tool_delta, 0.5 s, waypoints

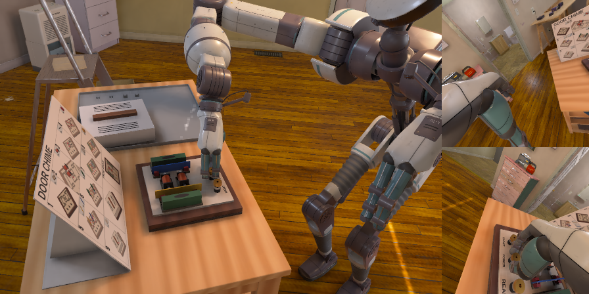R 5 668 845, 0 100 2, -14 2 -99, 14, tips 21 41 152, 34 75 154, 8 75 154. L 324 438 494, 0 100 0, 72 0 70, 119, tips 22 14 152, 30 -130 154, 6 -130 154. Base. Camera 732, 3 57 82, 100 -5 0

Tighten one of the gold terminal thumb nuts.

R501501499501500583486t504517495i498491498m500492497 L500500500 B500500500
